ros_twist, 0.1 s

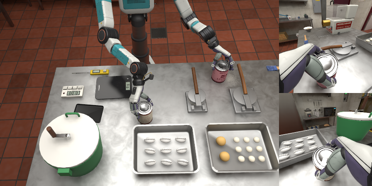R 741 38 93, 42 45 -79, 74 -68 0, 86, tips 15 -2 122, 21 105 118, 4 93 123, -13 90 119, -28 89 104. L 473 493 96, 59 -5 -81, -9 -100 0, 85, tips 15 3 122, 21 -103 119, 4 -91 123, -13 -89 119, -28 -85 105. Camera 1419 69 1200, -58 -4 -81, 0 100 -5

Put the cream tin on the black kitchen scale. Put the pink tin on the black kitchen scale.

right_twist: {linear: {x: 0.000, y: 0.000, z: 0.000}, angular: {x: 0.00, y: 0.00, z: 0.00}}
right_gripper: {position: 0.069}
right_thumb: {thumb_x: 0.011, thumb_y: 0.089, thumb_z: 0.010}
right_index: {index_x: -0.009, index_y: -0.095, index_z: 0.030}
right_middle: {middle_x: 0.000, middle_y: -0.058, middle_z: 0.003}
right_ring: {ring_x: -0.001, ring_y: 0.013, ring_z: -0.001}
right_little: {little_x: 0.000, little_y: 0.104, little_z: -0.041}
left_twist: {linear: {x: 0.000, y: 0.000, z: 0.000}, angular: {x: 0.00, y: 0.00, z: 0.00}}
left_gripper: {position: 0.063}
left_thumb: {thumb_x: 0.010, thumb_y: -0.178, thumb_z: -0.010}
left_index: {index_x: 0.000, index_y: 0.074, index_z: 0.018}
left_middle: {middle_x: 0.000, middle_y: 0.048, middle_z: 0.001}
left_ring: {ring_x: 0.000, ring_y: 0.000, ring_z: 0.000}
left_little: {little_x: 0.000, little_y: 0.000, little_z: 0.000}
